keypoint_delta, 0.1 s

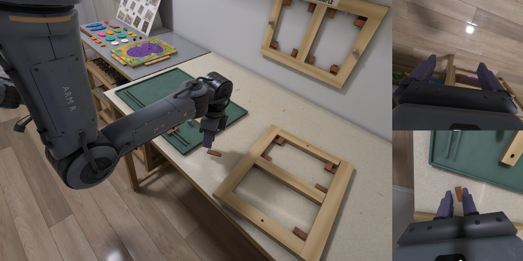R 74 541 511, 0 100 0, 33 0 94, 24. L -538 701 637, 0 100 0, -75 0 66, 94. Base. Camera 1395, 4 69 72, 100 -6 0

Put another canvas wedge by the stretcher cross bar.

R500505501500500500501500500 L500500500 B500500500
